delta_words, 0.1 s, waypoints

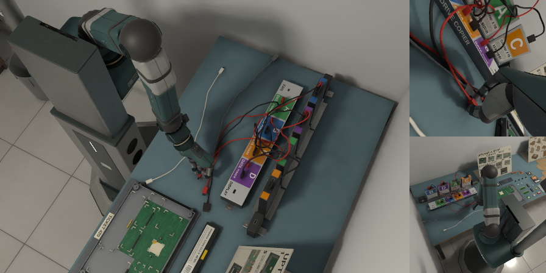R -117 1417 572, -13 96 -26, 88 0 -47, 1, tips 15 35 123, 16 58 124, 7 43 74. Base. Camera 1431, -7 89 45, 100 7 0

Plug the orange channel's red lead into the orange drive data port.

R right 1 down 1 away 1 tipaway 0 close 1t501499501i500502501m500500497 B500500499
